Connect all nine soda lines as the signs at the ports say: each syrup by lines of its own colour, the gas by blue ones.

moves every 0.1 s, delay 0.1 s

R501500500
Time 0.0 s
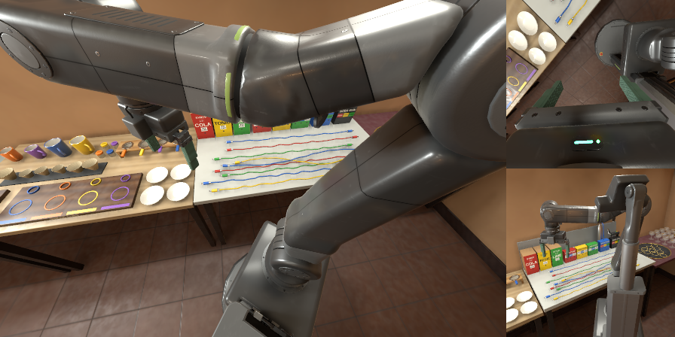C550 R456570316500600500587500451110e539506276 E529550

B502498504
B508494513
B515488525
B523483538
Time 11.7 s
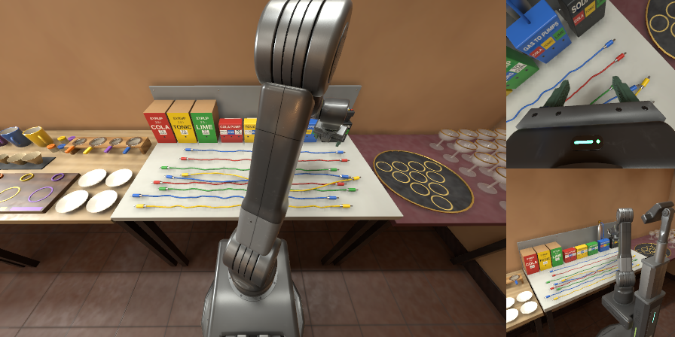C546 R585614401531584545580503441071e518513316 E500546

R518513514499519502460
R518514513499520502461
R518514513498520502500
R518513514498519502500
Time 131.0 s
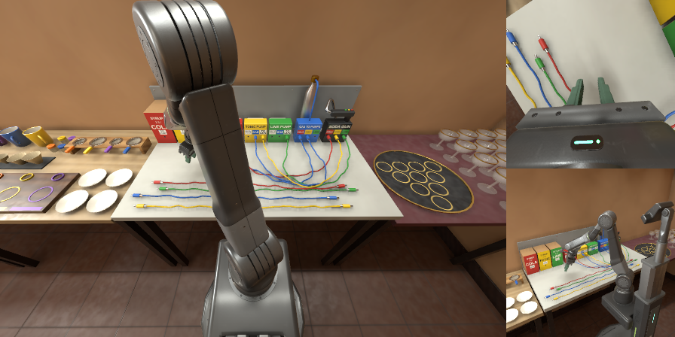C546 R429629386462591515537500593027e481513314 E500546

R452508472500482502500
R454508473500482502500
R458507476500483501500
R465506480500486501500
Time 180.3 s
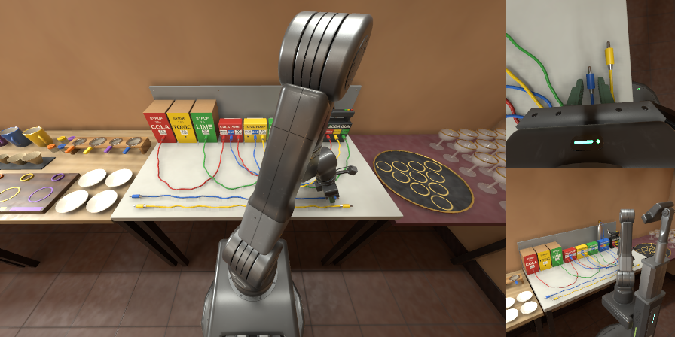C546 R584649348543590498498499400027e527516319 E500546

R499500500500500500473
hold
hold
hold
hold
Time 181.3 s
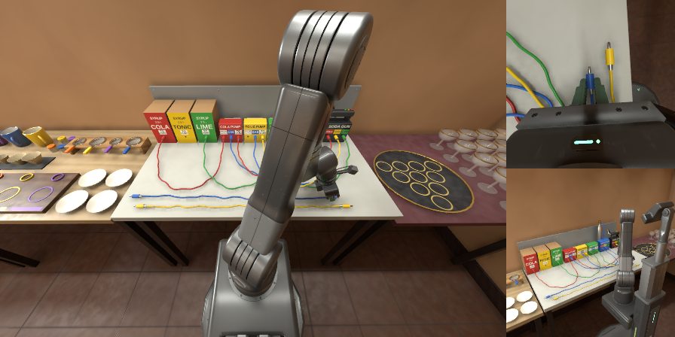C546 R583646348543590500501500400014e524515317 E500546

R496469518500483500500
R499479528500482500500
R502488535500481500500
R504493538500481500500
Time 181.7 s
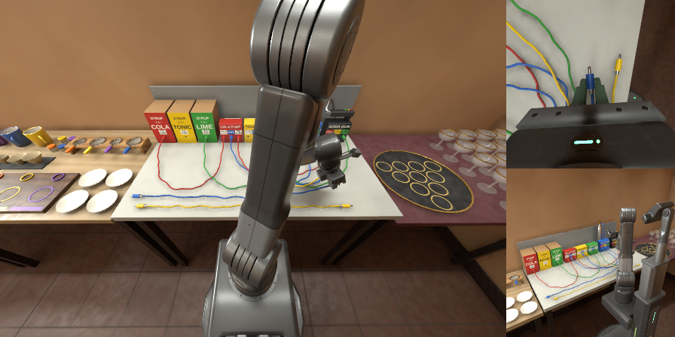C546 R582633356541590511525500403014e516511308 E500546

R504495539500481500500
R503496538500481499500
R503496538500481499500
R503497538500482500500
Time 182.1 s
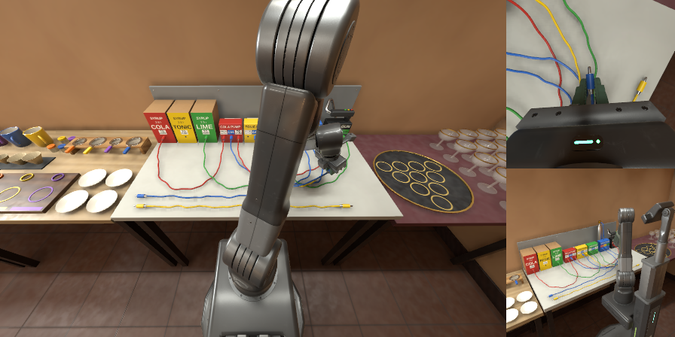C546 R584631372537590522551500414014e518512313 E500546

R503498538500482500500
R503499538501481500500
R503500538501481500500
R503501538500481500500
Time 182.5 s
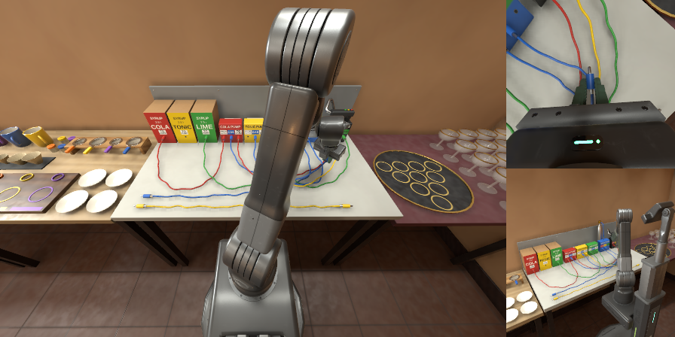C546 R586630389530590531573500431014e522516321 E500546

R502502538500481500500
R502503537500481500500
R503504537500481500500
R503504537501481500500
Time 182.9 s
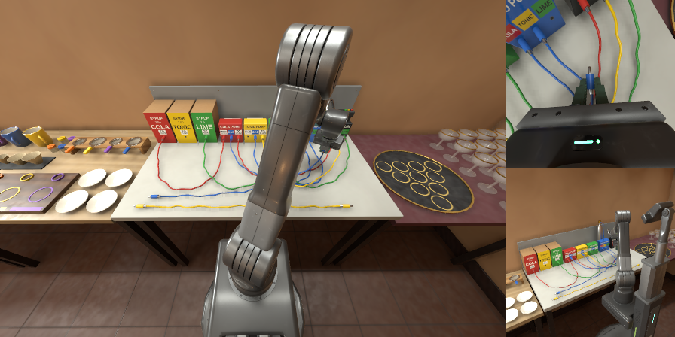C546 R587631406520590538589500455014e527521330 E500546

R502504536501481500500
R502505534500482500500
R502507532500484499500
R501508526501486499500
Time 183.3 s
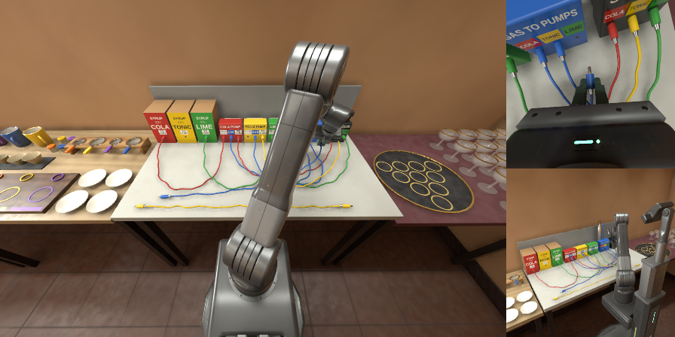C546 R589634422508591542598500481014e533528340 E500546

R499508520501489500500
R499508516501493500500
R499508514500496500500
R499505508500498500500
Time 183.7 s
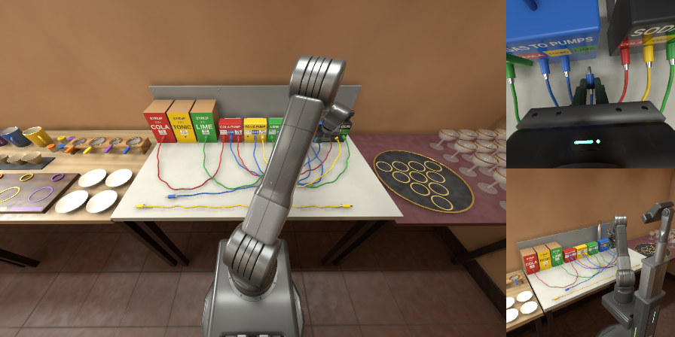C546 R589638432501590543600500498014e536535347 E500546

R499502502
hold
hold
hold
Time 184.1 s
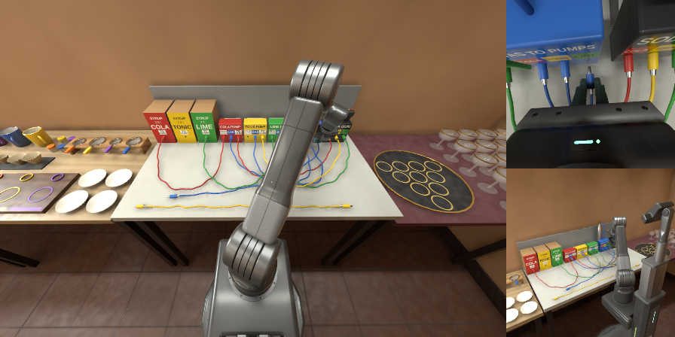C546 R589640434500590543600500499014e537537349 E500546

hold
R499498499
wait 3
R498498502500499500500
R497497506
R497497509
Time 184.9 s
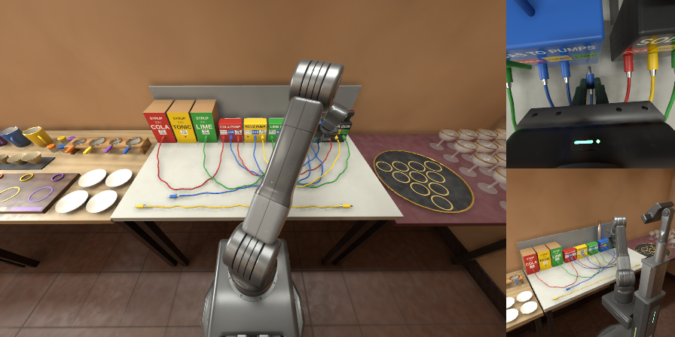C546 R589639435500590543600500500014e537537349 E500546

R499498510
R500499511502500500500
R499500511
R499500513503500500500
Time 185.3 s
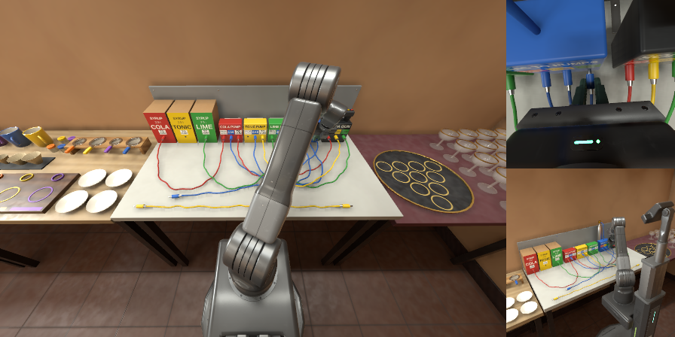C546 R589639439500590543600500500014e537539352 E500546

R499501513
R499501516504500499500
R500502518
R500502517
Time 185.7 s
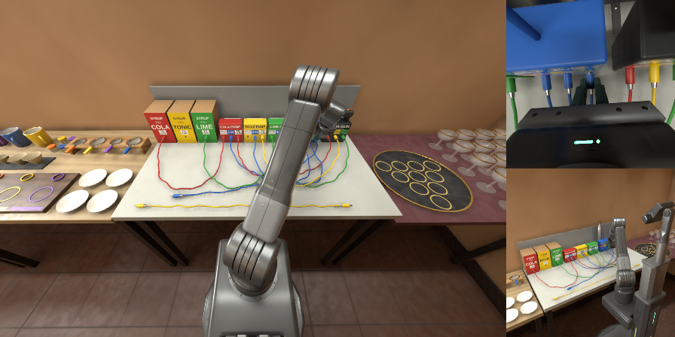C546 R588639442499590544600500501014e538540354 E500546

R499502513
R499500506502500499500
R499498498499500499500
R499497497
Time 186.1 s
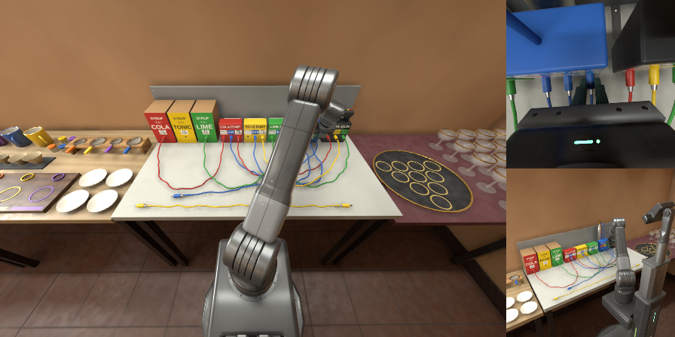C546 R589639442500590543600500501014e537540354 E500546

R498498498500500500500
R498498498
hold
R498498498500500500513
hold
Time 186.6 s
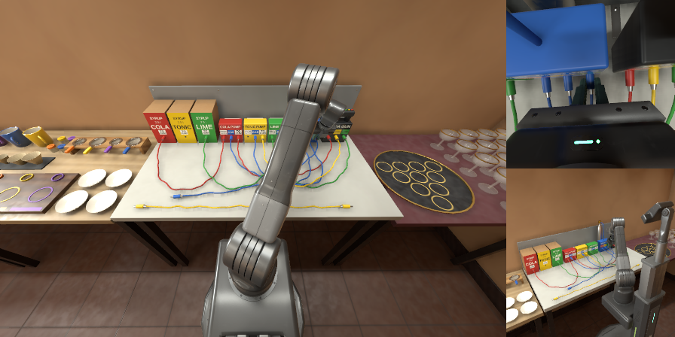C546 R589639440501591542600499500014e537540352 E500546

hold
hold
hold
hold
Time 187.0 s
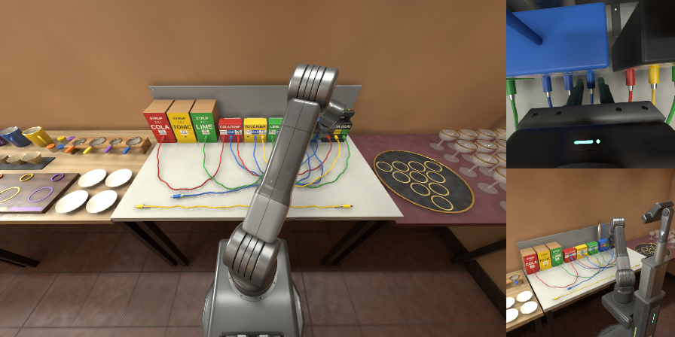C546 R588639440501591542600499500027e537539352 E500546

R500496497500499500500
R498482487500497500500
R493468476500494500500
R478470470500490500500
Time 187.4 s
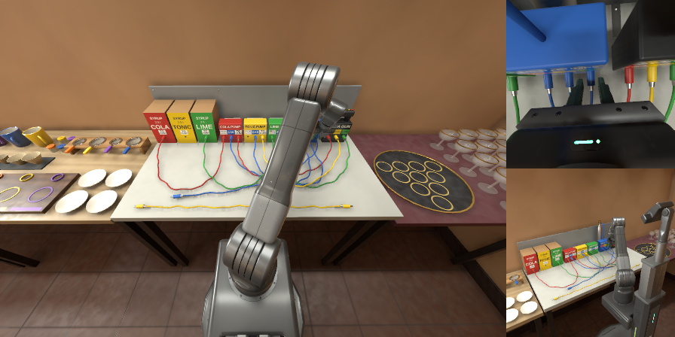C546 R588636438500591542600500502027e536537350 E500546

R463481470500487500500
R453490472500485500500
R450494473500485500500
R449496473500485500500
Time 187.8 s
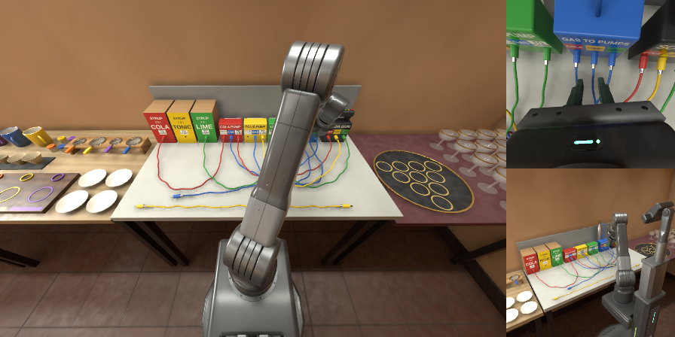C546 R575627426492590542598499520027e529526339 E500546

R449497473500486501500
R449497474499486501500
R449497474499485500500
R449497474500485500500
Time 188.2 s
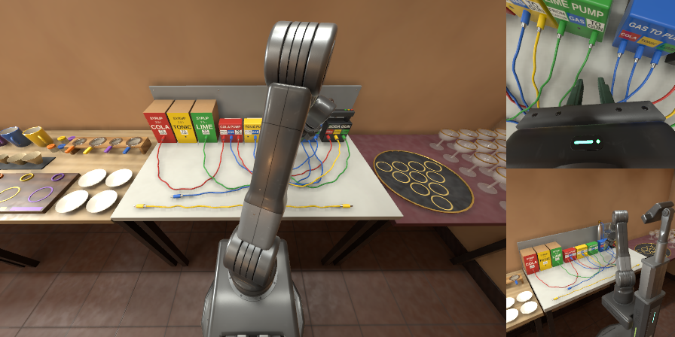C546 R553626415483590539592500540027e520518329 E500546

R449498473500485500500
R449498473499485500500
R449499473499486501500
R450499473500486501500
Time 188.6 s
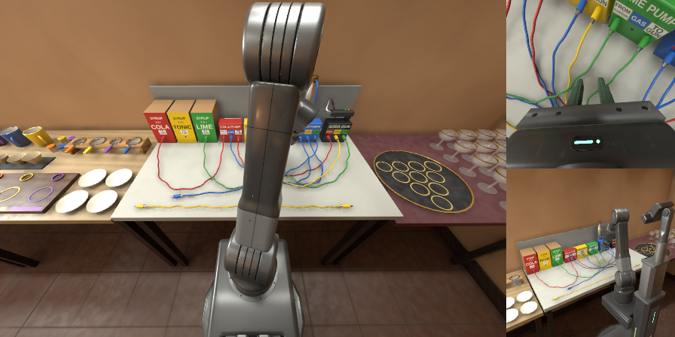C546 R531625404476591534580499560027e511513319 E500546

R450500474500485500500
R450501474500485500500
R450502474500485501500
R450502474500486501500
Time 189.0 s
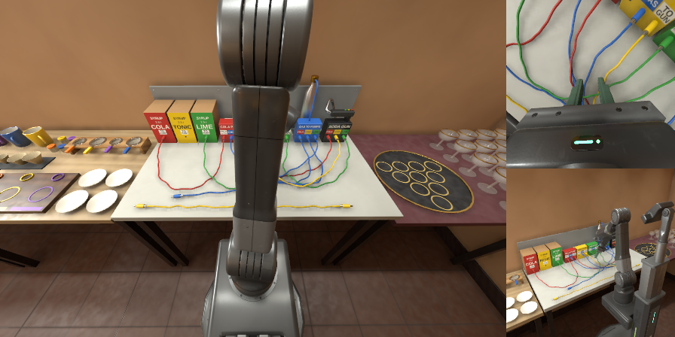C546 R509625393469591528565499576027e504510310 E500546

R450502474500486500500
R450503474499485500500
R451504474499485500500
R451505474500486501500
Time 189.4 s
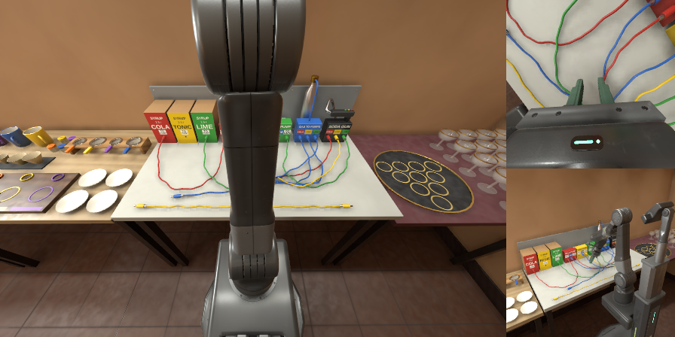C546 R487627382463591520547499588027e500509303 E500546

R451505474500486501500
R451506474500485501500
R451506475500485501500
R451506475500486500500
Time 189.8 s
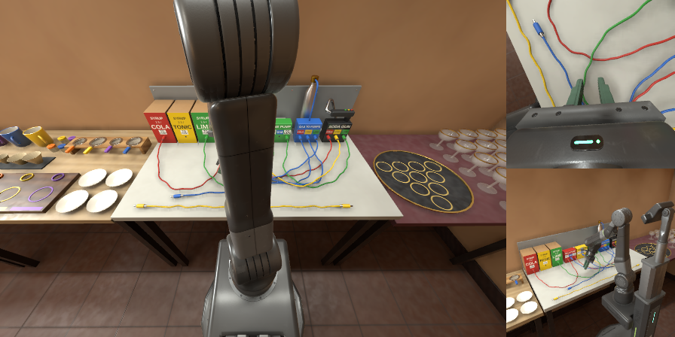C546 R466629370460591512527499596027e496508299 E500546

R451506475499486500500
R451506474499486501500
R451506475500486501500
R455506477500487501500
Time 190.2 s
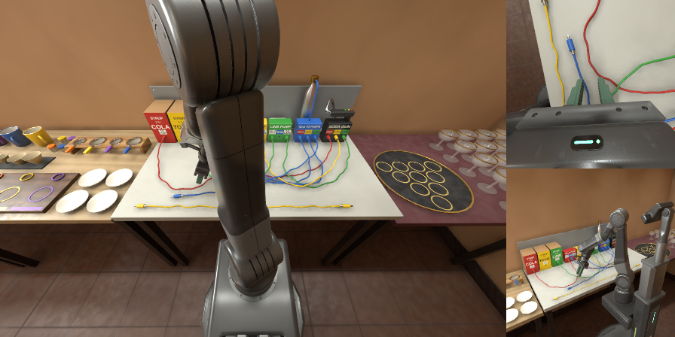C546 R444632359459591502506500600027e491509300 E500546

R462505481500489501500
R478502489500493500500
hold
R500500500
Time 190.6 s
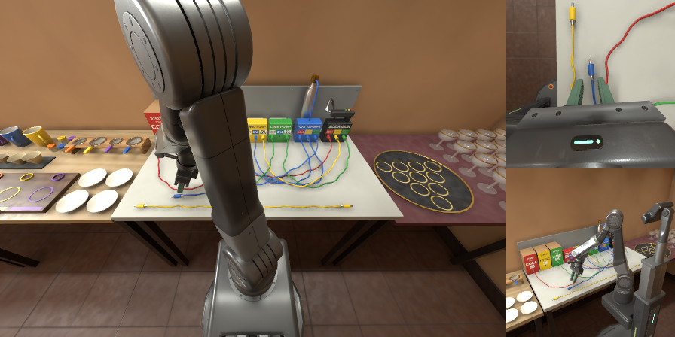C546 R429634351459591496490500599027e485510301 E500546

hold
hold
hold
R501500501
R502500502
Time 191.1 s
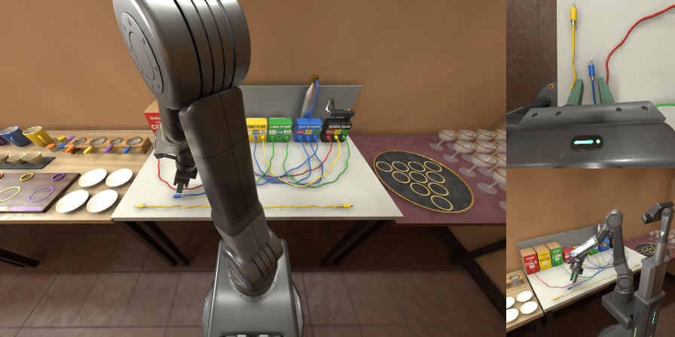C546 R429634351459591496490500599027e485510302 E500546

hold
hold
hold
R493516500500499501500
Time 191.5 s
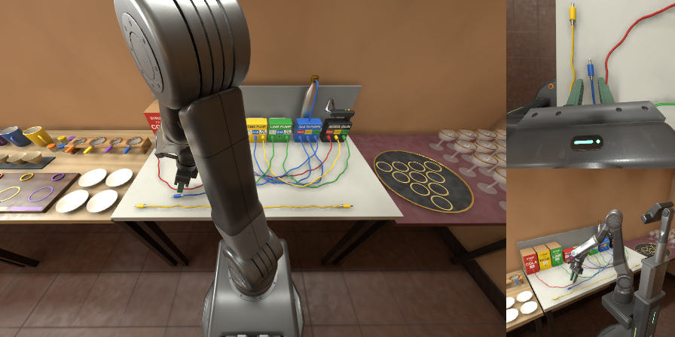C546 R429634352459591496490500599027e485510302 E500546

R487532500
R485535500499499501500
R488527499
R494514499500500500500
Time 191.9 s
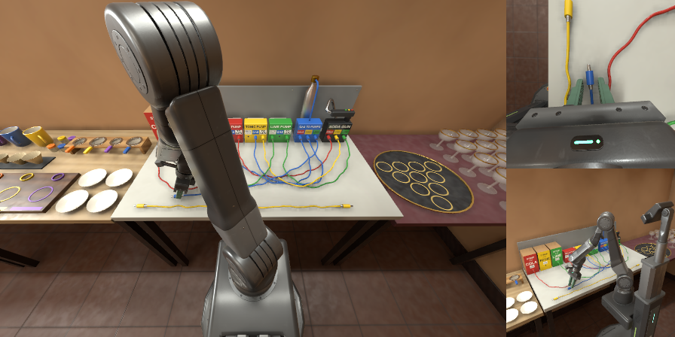C546 R424646352458590494488500599027e476513310 E500546

R499504499
hold
hold
R500500500500500500473
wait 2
